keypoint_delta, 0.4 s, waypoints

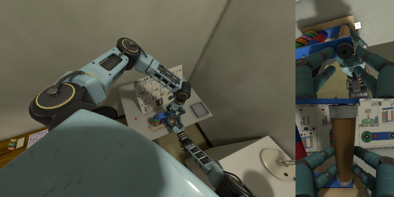R 177 717 279, -34 14 93, 94 0 35, 25, tips 19 -22 130, 19 20 130, -19 19 130, -19 -19 130. L 176 606 266, 1 100 -9, 99 0 10, 35, tips 19 25 131, 19 -25 132, -19 -25 131, -19 25 131. Base. Head 39 58. Camera 788, 0 85 53, 100 0 0

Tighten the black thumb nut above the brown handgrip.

R500501500513498506484498495t500516495i501471486m501476490r501529485 L505500505490501557544500464t500500500i500499500m500500500r500499500 B500500500 E499500
